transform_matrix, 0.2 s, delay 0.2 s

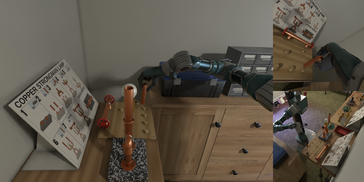R 462 -458 964, 23 -23 -95, 89 -35 30, 15, tips 15 31 124, 22 62 126, 4 60 126, -10 40 66, -22 39 59. Base. Camera 592 259 1327, -11 -88 -46, -99 11 3
matrix: 0.399 0.888 0.229 0.462 0.909 -0.350 -0.226 -0.458 -0.120 0.298 -0.947 0.964; gripper: 0.015; thumb: 0.015 0.031 0.124; index: 0.022 0.062 0.126; middle: 0.004 0.060 0.126; ring: -0.010 0.040 0.066; little: -0.022 0.039 0.059
base: 0.000 0.000 0.000

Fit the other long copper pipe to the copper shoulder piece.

matrix: 0.304 0.920 0.248 0.489 0.945 -0.258 -0.201 -0.390 -0.121 0.296 -0.948 1.037; gripper: 0.000; thumb: 0.017 0.047 0.120; index: 0.021 0.051 0.122; middle: 0.004 0.057 0.125; little: -0.021 0.039 0.059
